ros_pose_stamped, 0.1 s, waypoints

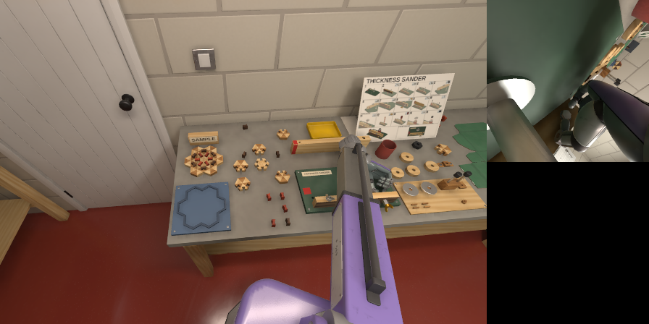R 619 -175 43, -89 -41 -22, 46 -81 -37, 9, tips 18 27 104, 18 68 106, 7 34 79, -9 30 71, -18 30 62. Base. Camera 27 196 826, 57 20 -80, 33 -94 0
pose: {position: {x: 0.6189, y: -0.1746, z: 0.0430}, orientation: {x: 0.716, y: 0.308, z: -0.626, w: 0.014}}
gripper: {position: 0.0088}
thumb: {thumb_x: 0.0178, thumb_y: 0.0272, thumb_z: 0.1045}
index: {index_x: 0.0180, index_y: 0.0680, index_z: 0.1055}
middle: {middle_x: 0.0069, middle_y: 0.0339, middle_z: 0.0786}
ring: {ring_x: -0.0085, ring_y: 0.0295, ring_z: 0.0705}
little: {little_x: -0.0177, little_y: 0.0305, little_z: 0.0624}
base: {forward: 0.0000, left: 0.0000, turn_left: 0.000}

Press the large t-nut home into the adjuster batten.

pose: {position: {x: 0.6207, y: -0.1737, z: 0.0431}, orientation: {x: 0.715, y: 0.309, z: -0.627, w: 0.015}}
gripper: {position: 0.0102}
thumb: {thumb_x: 0.0178, thumb_y: 0.0264, thumb_z: 0.1045}
index: {index_x: 0.0180, index_y: 0.0689, index_z: 0.1055}
middle: {middle_x: 0.0058, middle_y: 0.0359, middle_z: 0.0856}
ring: {ring_x: -0.0085, ring_y: 0.0315, ring_z: 0.0775}
little: {little_x: -0.0179, little_y: 0.0326, little_z: 0.0704}
base: {forward: 0.0000, left: -0.0008, turn_left: -0.001}
